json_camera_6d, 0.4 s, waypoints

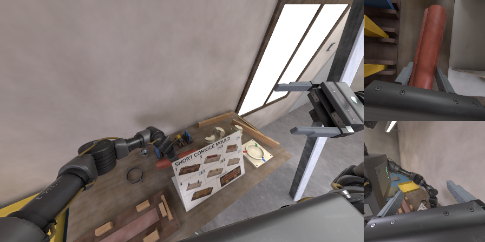R 251 -33 282, -99 -2 12, 7 -88 48, 110. L -30 241 793, 34 58 74, 35 65 -67, 55. Base. Camera 773, 0 -72 -70
{"right": {"position": [0.251, -0.033, 0.282], "rotation": [-0.095, -0.482, -0.871, 0.071, -0.876, 0.477], "gripper": 0.110}, "left": {"position": [-0.030, 0.241, 0.793], "rotation": [0.875, -0.484, -0.017, 0.347, 0.652, -0.674], "gripper": 0.055}, "base": [0.000, 0.000, 0.000]}

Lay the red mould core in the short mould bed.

{"right": {"position": [0.250, -0.032, 0.281], "rotation": [-0.095, -0.481, -0.871, 0.071, -0.877, 0.476], "gripper": 0.110}, "left": {"position": [-0.105, 0.217, 0.701], "rotation": [0.864, -0.503, -0.003, 0.373, 0.645, -0.666], "gripper": 0.046}, "base": [0.000, 0.000, 0.000]}
